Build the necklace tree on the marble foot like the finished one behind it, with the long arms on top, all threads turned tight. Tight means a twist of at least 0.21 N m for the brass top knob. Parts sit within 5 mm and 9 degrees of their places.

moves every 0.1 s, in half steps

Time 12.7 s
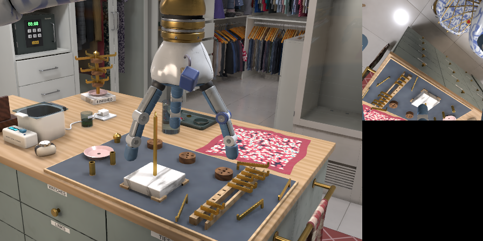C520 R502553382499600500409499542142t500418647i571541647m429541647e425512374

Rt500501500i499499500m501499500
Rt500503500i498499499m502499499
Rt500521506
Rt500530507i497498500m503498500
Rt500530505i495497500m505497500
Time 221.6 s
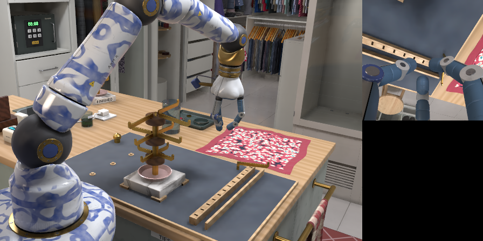C520 R538595510496600504568499573020t500482647i516509647m485509646e482509456

R574582539496550499500
R571582541495550496500
R567578539497546497500
R560572535497542497500
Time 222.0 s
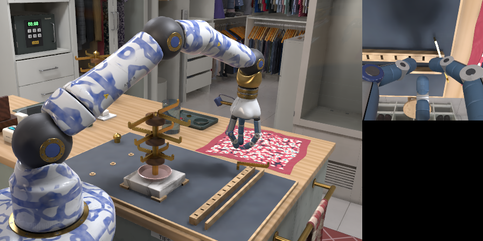C520 R554613518498600501590502544020t500482647i516509647m485509646e494529468

R544558526499530496500
R523544515501516496500
R507528504501506498500
hold
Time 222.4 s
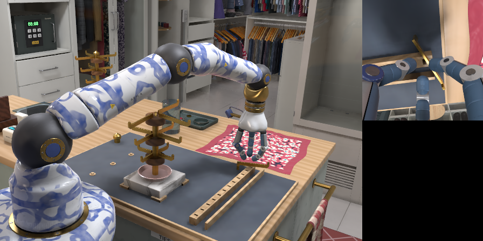C520 R560623522499600500595501530020t500482647i516509647m485509646e498542473

hold
hold
hold
R502500501
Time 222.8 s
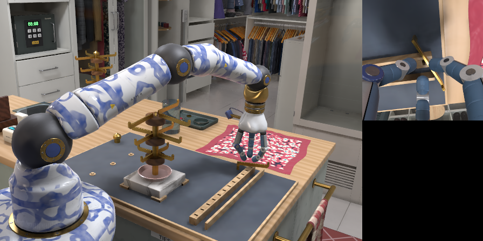C520 R560623522499600500595501530020t500482647i516509647m485509646e498542473

R502502501
R500510500
R499520502501498498500
R499524502
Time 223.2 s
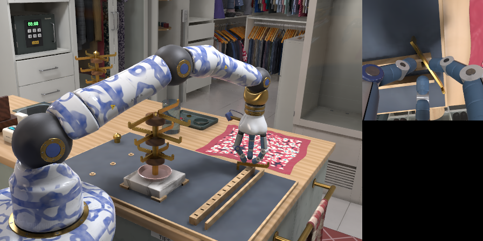C520 R560625522500600500595500530020t500482647i516509647m485509646e498543473

R500522500
R500514500
hold
hold
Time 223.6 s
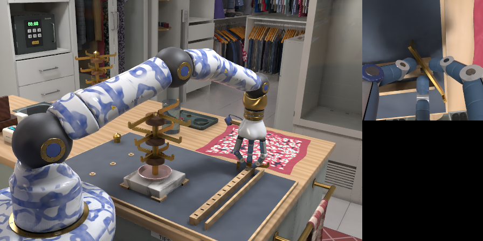C520 R560629522500600500595500531020t500482647i516509647m485509646e498544474

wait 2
Rt500503500i498499500m502499500
Rt500505500i496498500m504498500
Rt500505500
Rt500505500i496497500m504498500
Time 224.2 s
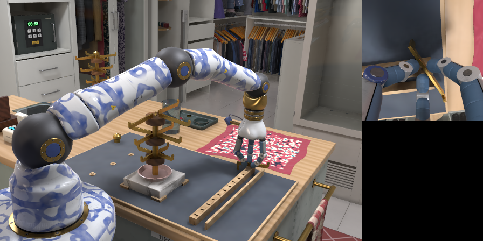C520 R560629522500600500595500531012t500487647i512507647m488507646e498544474

Rt500505500i496497500m504497500
Rt500505500i496497500m504497500
Rt500500499i499500500m504497500
Rt500499500i500500499m505498500
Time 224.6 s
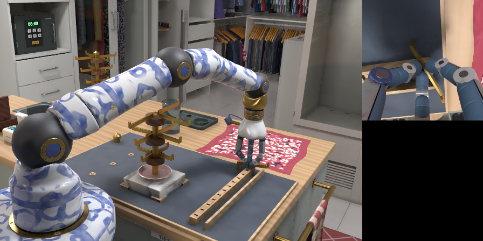C520 R560628522500600500595500531006t500490647i511506648m491504647e498544474

Rm505498500
Rt500504498i492496496m506497496
Rt500514493i481489489m516492488
Rt500521487i472484480m524487479
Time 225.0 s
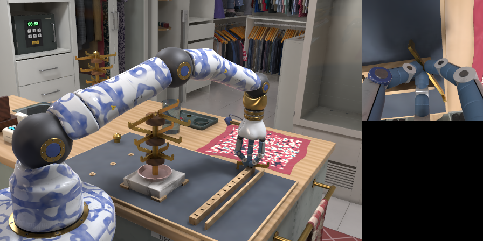C520 R560629522500600500595500531001t500492646i510505646m494502645e498544474

Rt500521486i471484477m526486478
hold
Ri472484478
hold
hold
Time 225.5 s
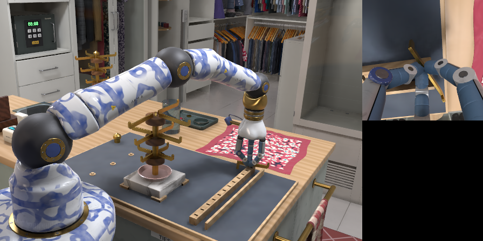C520 R560629522500600500595500531000t500493645i509505646m495502645e498544474

R501476498
R497452497500496500500
R478434491499480502500
R456424487499458502500
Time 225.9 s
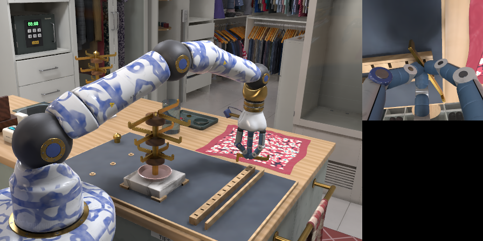C520 R558620521500600500593500537000t500493645i509505646m495502645e496538472

R434420478502436501500
R419422471502420501500
R411424469501416502500
R411424471499414502500
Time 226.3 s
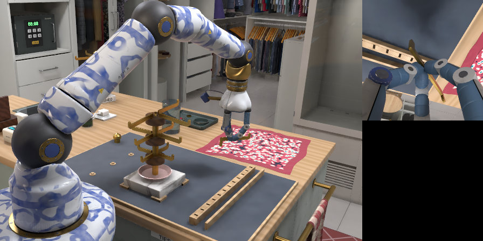C520 R542603516499600502560499580000t500493645i509505646m495502645e486515462

R411424471502412501500
R411424471502412501500
R409422468501414502500
R411424469501414502500
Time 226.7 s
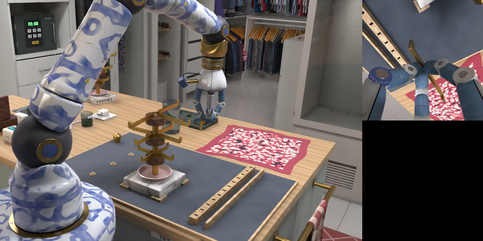C520 R522586509498600503498497600000t500493645i509505646m495502645e472500449

R411424469502414501500
R411426471502414501500
R410430472502412501500
R410440479504412501500
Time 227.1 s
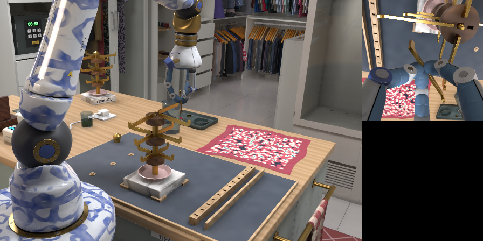C520 R503570503497600503438495578000t500493645i509505646m495502645e456491438

R411462491504412501500
R411486504504414501500
R419512517504422501500
R430532525504434501500
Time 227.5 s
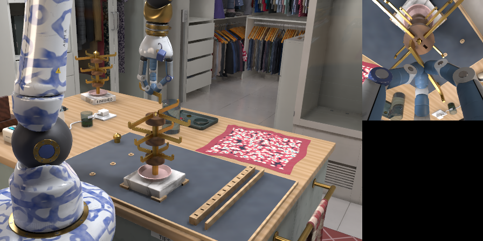C520 R484567503494600504404493525000t500493645i509505646m495502645e445489433

R456538520504458501500
R480532511502480501500
R494518505
hold
